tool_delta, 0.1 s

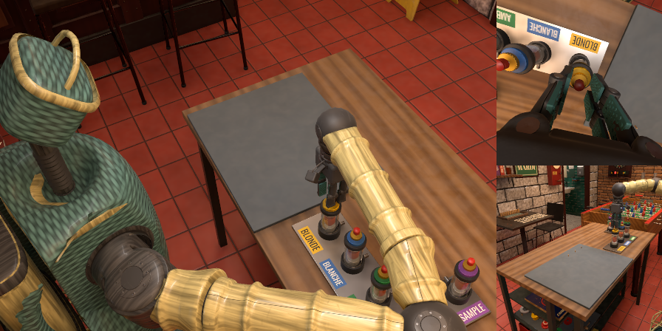R 126 1101 841, 0 100 0, -42 0 91, 30. Base. Camera 2124, -6 76 65, 100 7 0

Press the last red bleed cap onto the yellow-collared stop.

R500500488500500500540 B500500500
